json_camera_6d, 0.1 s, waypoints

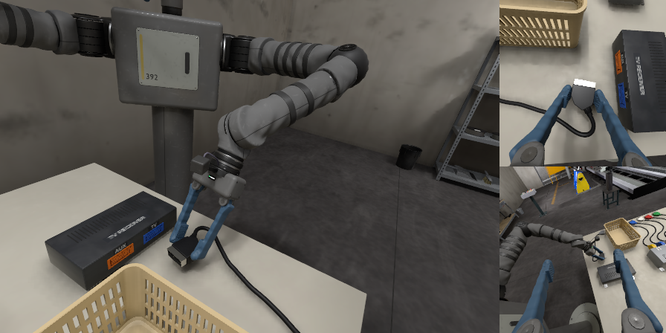R -261 -343 511, 67 73 -13, -59 41 -70, 124. L -121 153 522, -43 90 -1, -78 -36 50, 47. Camera 431, 13 -89 -44
{"right": {"position": [-0.261, -0.343, 0.511], "rotation": [0.458, -0.542, -0.705, -0.588, 0.410, -0.697], "gripper": 0.124}, "left": {"position": [-0.121, 0.153, 0.522], "rotation": [-0.451, -0.224, -0.864, -0.784, -0.364, 0.503], "gripper": 0.047}}

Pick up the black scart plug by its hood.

{"right": {"position": [-0.261, -0.343, 0.511], "rotation": [0.458, -0.542, -0.705, -0.588, 0.410, -0.697], "gripper": 0.124}, "left": {"position": [-0.125, 0.152, 0.523], "rotation": [-0.614, -0.317, -0.723, -0.587, -0.429, 0.686], "gripper": 0.037}}
